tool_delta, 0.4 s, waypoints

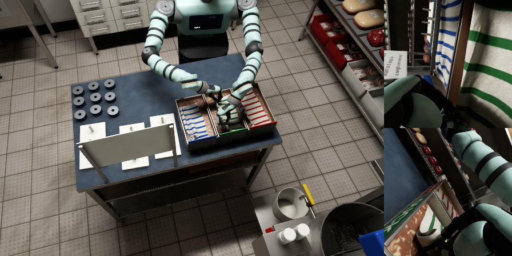R 130 1133 817, 28 94 -17, 94 -24 24, 0, tips 15 34 103, 18 44 105, 3 38 106. L 157 1134 666, 15 80 -58, 97 0 25, 0, tips 13 -35 103, 16 -46 105, 3 -42 104. Base. Camera 2075, 0 87 50, 100 0 0

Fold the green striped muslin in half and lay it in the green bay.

R501487505494500501500t500514494i499490496m501494496 L504489506500499500500t501486494i501513494m501502499 B500500500
